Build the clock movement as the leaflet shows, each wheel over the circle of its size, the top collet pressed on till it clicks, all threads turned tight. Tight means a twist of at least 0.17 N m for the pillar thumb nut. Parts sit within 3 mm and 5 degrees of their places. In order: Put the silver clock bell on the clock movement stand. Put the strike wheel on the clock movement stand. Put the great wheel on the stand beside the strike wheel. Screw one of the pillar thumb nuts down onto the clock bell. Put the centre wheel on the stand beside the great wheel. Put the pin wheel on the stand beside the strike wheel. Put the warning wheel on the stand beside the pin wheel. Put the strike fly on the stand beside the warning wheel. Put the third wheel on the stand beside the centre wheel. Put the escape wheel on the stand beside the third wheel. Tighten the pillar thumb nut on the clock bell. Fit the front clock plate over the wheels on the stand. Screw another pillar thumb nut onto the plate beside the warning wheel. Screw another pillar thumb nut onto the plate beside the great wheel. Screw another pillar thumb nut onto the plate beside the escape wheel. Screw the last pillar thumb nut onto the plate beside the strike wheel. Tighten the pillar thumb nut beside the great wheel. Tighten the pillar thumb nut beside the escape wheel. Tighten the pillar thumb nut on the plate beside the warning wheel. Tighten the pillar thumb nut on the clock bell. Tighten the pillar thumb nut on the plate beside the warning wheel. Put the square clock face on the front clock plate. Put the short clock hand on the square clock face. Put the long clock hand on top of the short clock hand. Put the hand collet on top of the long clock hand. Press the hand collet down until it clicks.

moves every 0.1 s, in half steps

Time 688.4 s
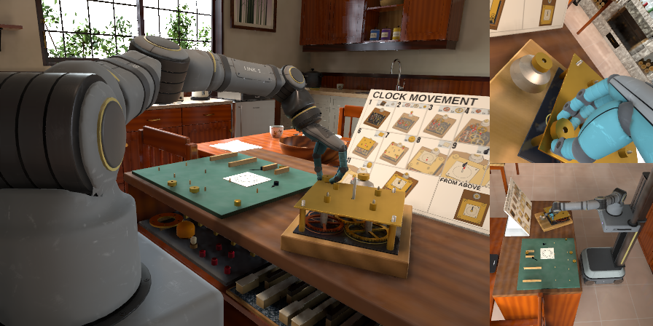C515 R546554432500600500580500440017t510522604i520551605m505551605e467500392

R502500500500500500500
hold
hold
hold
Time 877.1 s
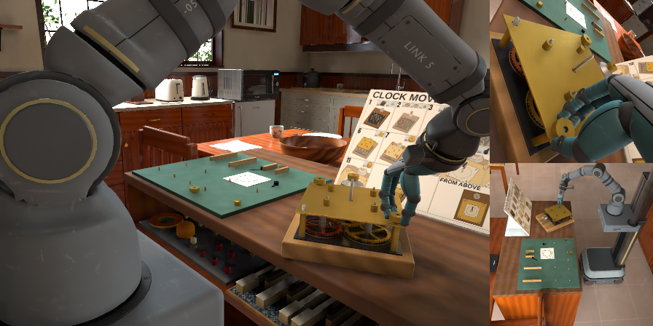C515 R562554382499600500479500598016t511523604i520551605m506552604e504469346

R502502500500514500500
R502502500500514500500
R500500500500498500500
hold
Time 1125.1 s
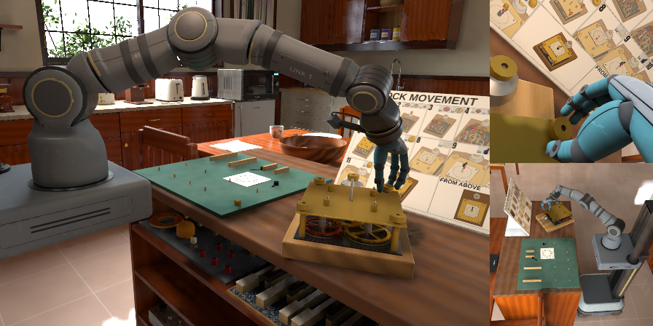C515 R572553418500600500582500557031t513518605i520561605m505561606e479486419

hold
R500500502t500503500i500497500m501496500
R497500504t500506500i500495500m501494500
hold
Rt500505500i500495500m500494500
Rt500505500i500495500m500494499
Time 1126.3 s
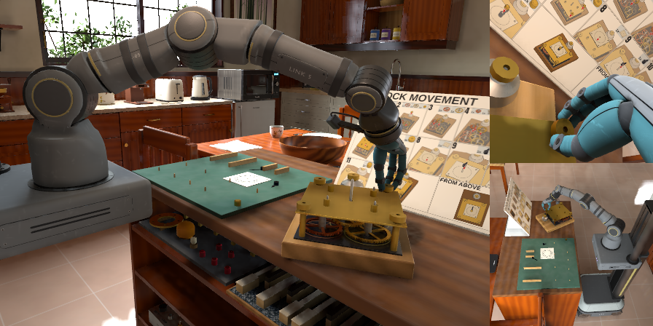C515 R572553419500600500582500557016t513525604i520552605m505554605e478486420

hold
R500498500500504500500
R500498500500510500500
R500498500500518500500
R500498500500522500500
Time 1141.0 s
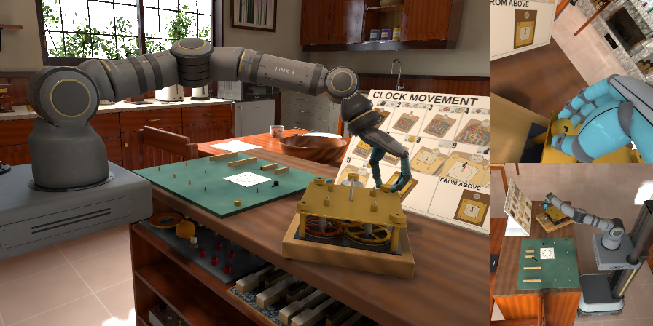C515 R572553419501600500578500437016t512526604i519553605m505555605e473497448

Re504514503
hold
hold
hold
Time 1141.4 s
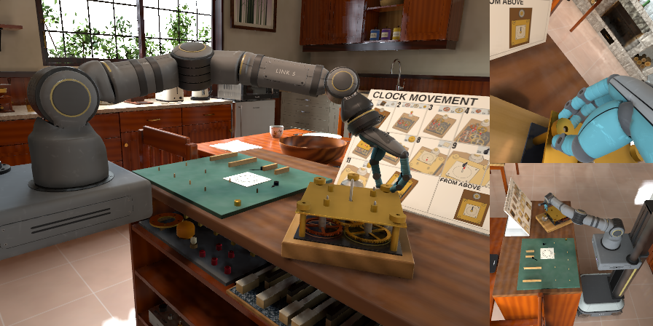C515 R572553419501600500576500435016t511526604i519553605m505555605e473498449

Rt504530486m499483491
R499498496500504502500
R499498496500508502500
R499498496500514502500
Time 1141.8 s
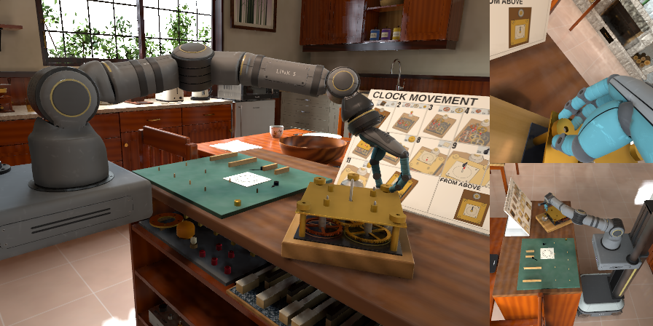C515 R572553419500600500575500434015t511526604i519553605m503554605e473499448

R497498495500518500500
R497498495500522500500
R497498495500520500500
R497498495500516502500
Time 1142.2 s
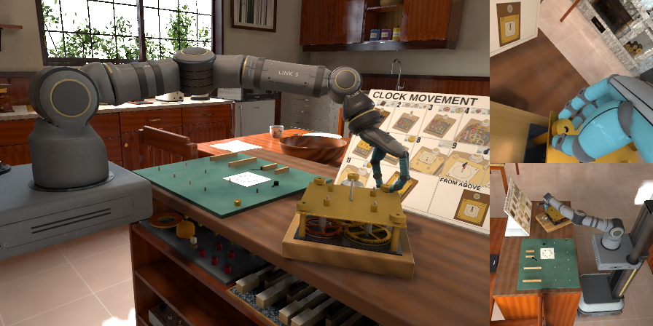C515 R572553419501600500568500427015t511526604i519553605m502554605e474501448

R497498495500510502500
hold
hold
R497498495500502500500
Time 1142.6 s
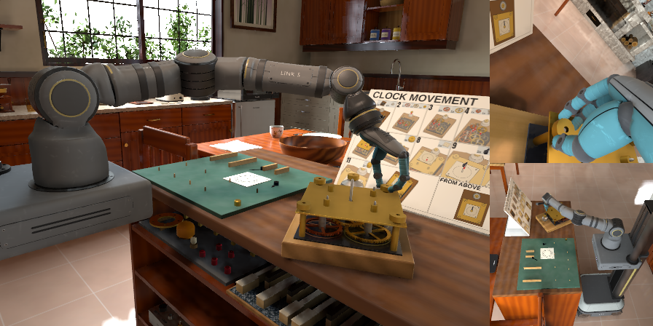C515 R572553419500600500565500424015t511526604i519553605m502554605e475502447

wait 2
R497498495500506500500
R497498495500512502500
R497498495500518502500
R497498495500520502500
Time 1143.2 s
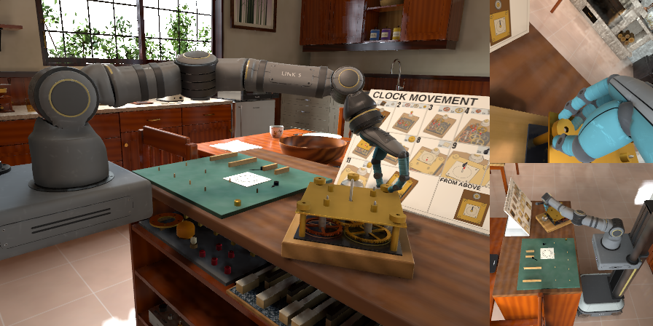C515 R572553419500600500561500421015t511526604i519553605m502554605e475503446

R497498495500520500500
R495498495500520500500
hold
hold
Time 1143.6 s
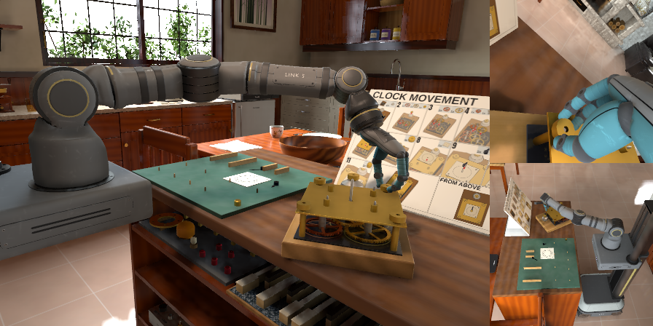C515 R572553419501600500553500415015t510526604i520553605m502554604e477504444

hold
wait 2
R498498500500500500500
Ri498485494m502484493
hold
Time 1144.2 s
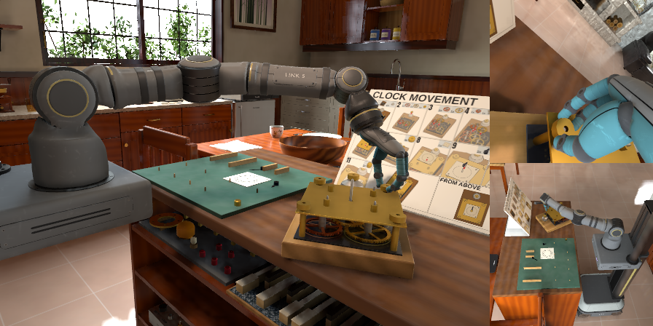C515 R572553419501600500552499415015t510526604i521553605m502554605e477505444

hold
Rt503519494i498491497m502490496
Rt500503499i499499499m500498499
Rt500499500i499501500m499501500
Rt500499500i499502500m499501500
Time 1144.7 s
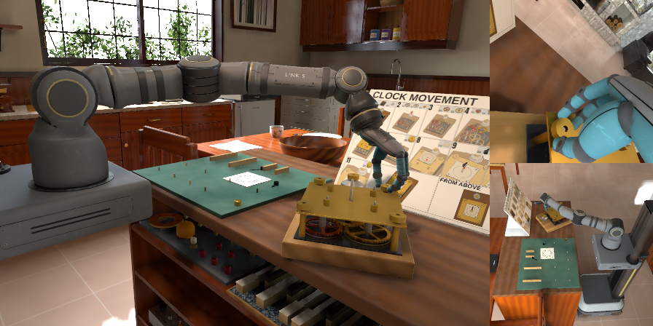C515 R572553419501600500552499415019t509524604i521554605m502556605e477505444

Rt500499500i499502500m499502500
Rt500498500i500502500m500502500
Rt501493500i500506500m501506500
Rt502493500i500507500m502505500
Rt503495500i499505500m503503500
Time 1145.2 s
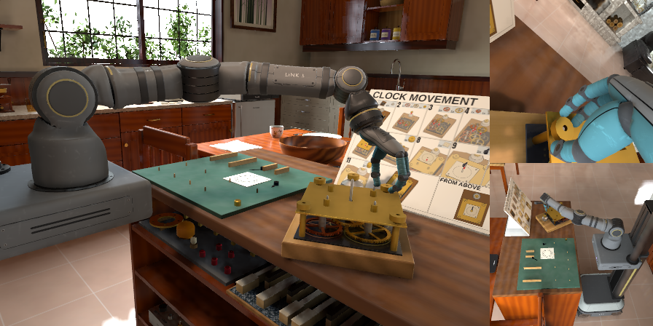C515 R572553419501600500552500415026t510520604i521559605m502560605e477505444

Ri499501500
hold
Rt501500500i500499500m501500500
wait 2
R500500498500486502500
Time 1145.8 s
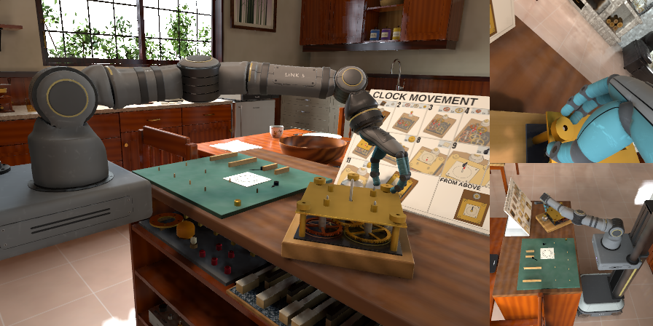C515 R572553419501600500552500415032t513517604i520561605m505561605e477505444

R499500496500468502500
R499500496500448502500
R498498498500434500500
R498500500500426500500
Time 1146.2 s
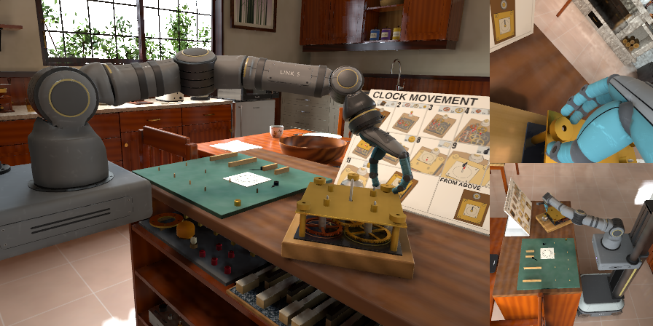C515 R572553419500600500570500428032t513517604i520561605m505561605e474500447

R500500500500422500500
R500500500500422500500
R500498498500422500500
R498498498500422500500e502438440
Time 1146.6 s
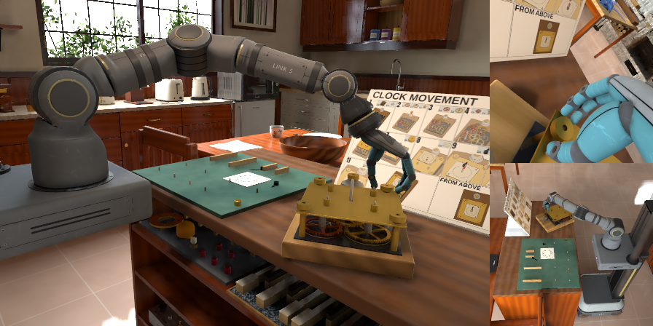C515 R572554419499600500593501463032t513517604i520561605m505561605e472489444

R498498498498420500500
R500498500498420498500
R502496500500422498500
R502496500500428498500
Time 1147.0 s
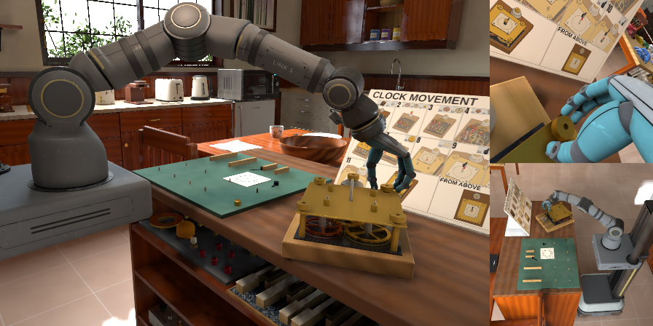C515 R571554418499600500600501505032t513517604i520561605m505561605e474482433

R502496498500438498500
R500498498500458498500
hold
R500498500
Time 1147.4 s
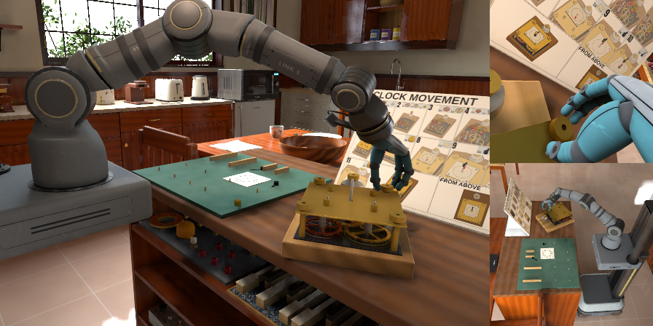C515 R572553418501600500595500532032t513517604i520561605m505561605e475482425

hold
hold
hold
R500500500500500502500t500504500i500496500m500495500
R500500502
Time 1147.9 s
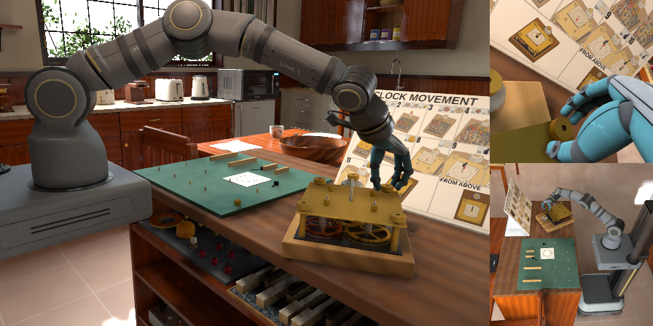C515 R572553418500600500594500533029t513518604i520560605m505559605e476482425

Rt500504500i500496500
Rt500504500i500496500m500495500
Ri500496500m500495500
Rt500503500i500496500m500498500
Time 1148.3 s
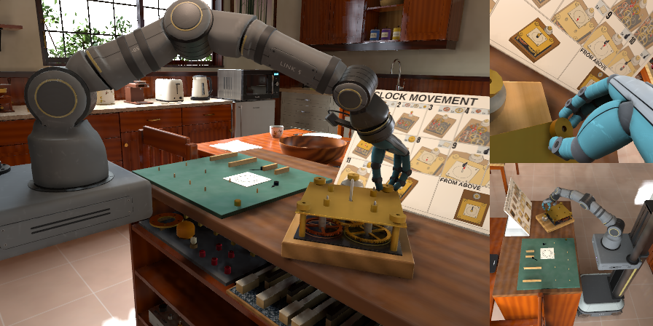C515 R572553418500600500594500533020t513522604i520555605m505555606e476482425

Rt500504500i500501500m500501500
Rt500505499i500497499m500496498
Rt501517495i499491497m500490496
Rt503527489i498484495m499484493
Rt504529486i497483494m499483492
Rt504530486
R500498500500504500500t503523491i498489496m500487495
R500498498500508500500t504525490i498487496m501485494
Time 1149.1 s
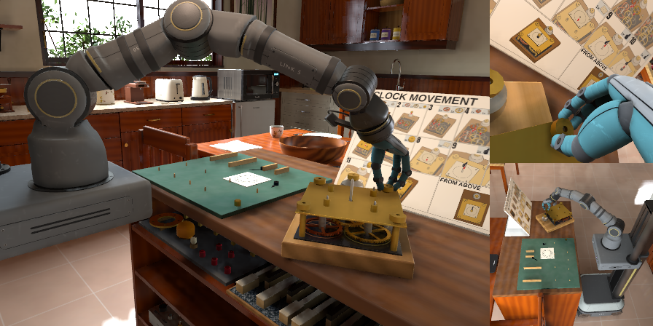C515 R572553419500600500594500533016t512525604i520554605m504554605e476482425

R500498498500514500500t504528487i498485495m501484493
R500500500500520500500t505530486m500483492
R498500502500524500500t503523491i497487496m499486494
R498500502500526500500t503522491i497488496m499487494
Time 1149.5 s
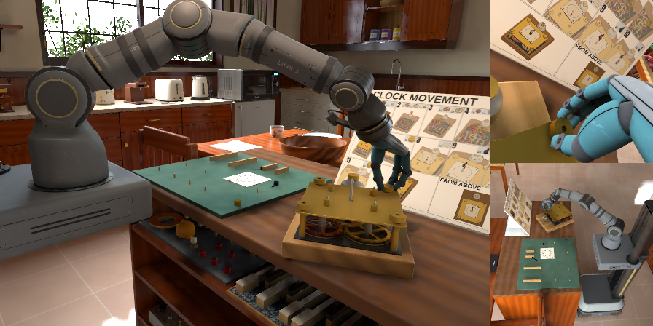C515 R572553418500600500597500524016t511525604i521553605m505554605e475481427

R500500500500526502500t505524490m499486493
R500500500500526502500t506527488i497486494m499484492
R500500500500526502500t507530486i497484494m498483492
R500500500500528500500
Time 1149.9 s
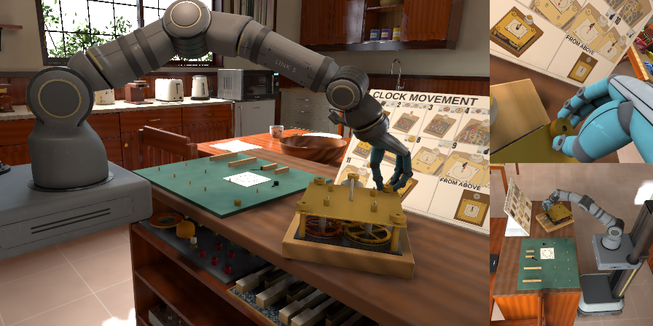C515 R572553419499600500599501510015t510525604i521553605m505553605e474481431

R498498500500526500500t509530486
R500498500500524500500i496485494
R500498500500518500500
hold
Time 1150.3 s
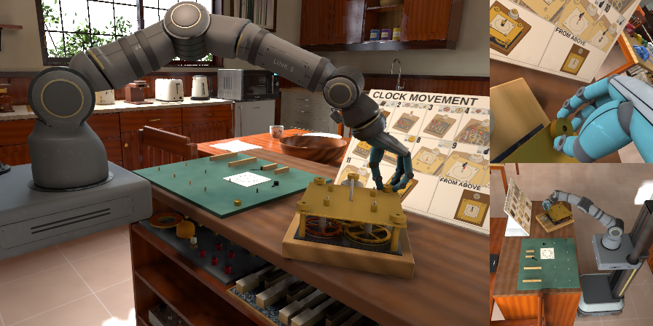C515 R572553419499600500600501497014t509526604i521553605m503552605e473482435

hold
hold
Rt511530486i496484494
hold
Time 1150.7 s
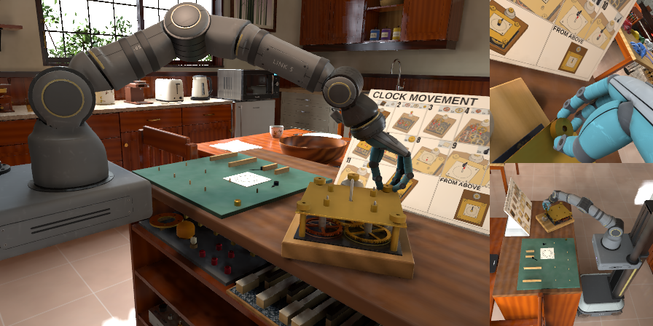C515 R572553419500600500600500495014t509526604i521553605m503552605e473482435

hold
R500498500500504500500
R500500500500508500500
R500500500500512500500
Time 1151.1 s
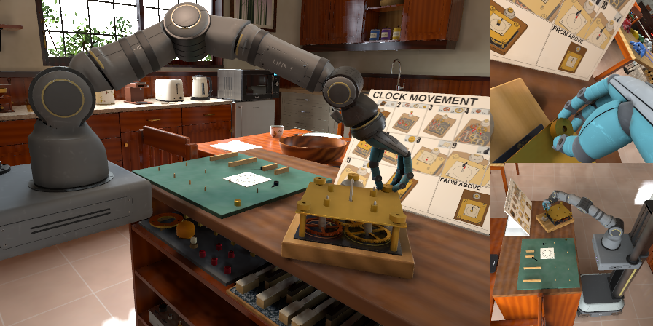C515 R572553419500600500600500495015t510526604i520553605m502552605e473482435

R500498500500514500500
R500498498500514500500e497512522
R500498498500512500500t512530485i497483493
hold
